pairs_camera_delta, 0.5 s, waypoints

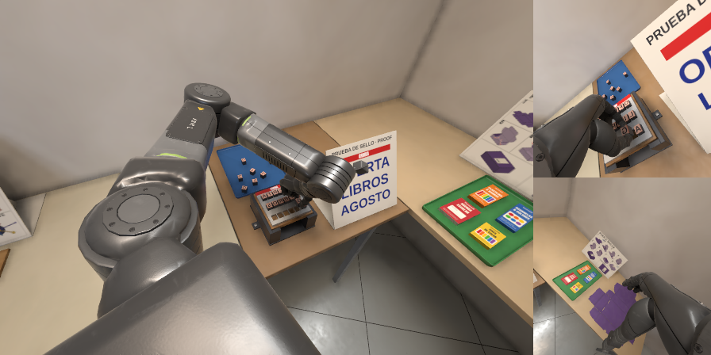R 565 -76 40, 0 69 73, 79 -45 42, 96, tips 15 -12 123, 21 106 124, 4 106 125, -13 107 122, -28 104 102. L 94 63 625, 1 68 73, 42 66 -62, 5, tips 15 -32 124, 16 -59 125, 7 -45 63, -10 -42 56, -22 -41 51. Base. Head 52 47. Camera 624, 0 -69 -73

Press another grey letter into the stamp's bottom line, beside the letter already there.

R: position x=-1 y=+0 z=-1 rotation rx=+0.0 ry=-0.1 rz=+0.0 | L: position x=+0 y=+3 z=+0 rotation rx=-0.4 ry=+0.0 rz=+0.0 grip=-5 thumb thumb_x=+1 thumb_y=-13 thumb_z=-4 index index_x=+2 index_y=+13 index_z=-4 middle middle_x=+0 middle_y=+0 middle_z=+0 ring ring_x=+0 ring_y=+0 ring_z=+0 little little_x=+0 little_y=+0 little_z=+0 | base forward=+0 left=+0 turn_left=+0.0
